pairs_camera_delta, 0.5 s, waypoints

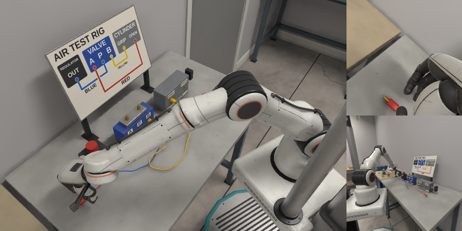R -319 276 995, 1 67 74, -87 -36 34, 15, tips 25 41 155, 25 92 157, 9 62 105, -14 57 94, -30 55 84. Base. Camera 957, 0 -68 -74

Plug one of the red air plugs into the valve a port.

position x=+0 y=+25 z=+25 rotation rx=-0.5 ry=-0.3 rz=+0.2 grip=-11 thumb thumb_x=+0 thumb_y=+6 thumb_z=+0 index index_x=+1 index_y=-10 index_z=+0 middle middle_x=+0 middle_y=+0 middle_z=+0 ring ring_x=+0 ring_y=+0 ring_z=+0 little little_x=+0 little_y=+0 little_z=-1 | base forward=+0 left=+0 turn_left=+0.0
